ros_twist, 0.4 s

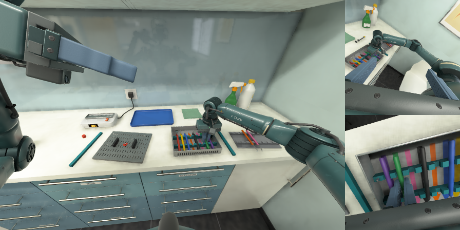R 548 -187 22, -1 0 -100, -6 100 0, 8. L 326 73 418, 21 -89 -41, -90 -33 27, 110. Base. Head -1 34. Camera 118 -2 469, 83 -2 -55, -3 -100 0

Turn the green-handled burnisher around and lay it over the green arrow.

right_twist: {linear: {x: -0.008, y: 0.000, z: -0.001}, angular: {x: 0.00, y: 0.00, z: 0.00}}
right_gripper: {position: 0.000}
left_twist: {linear: {x: 0.000, y: 0.000, z: 0.000}, angular: {x: 0.00, y: 0.00, z: 0.00}}
left_gripper: {position: 0.110}
cmd_vel: {linear: {x: 0.000, y: 0.000}, angular: {z: 0.000}}
head: {pan: 0.00, tilt: 0.00}
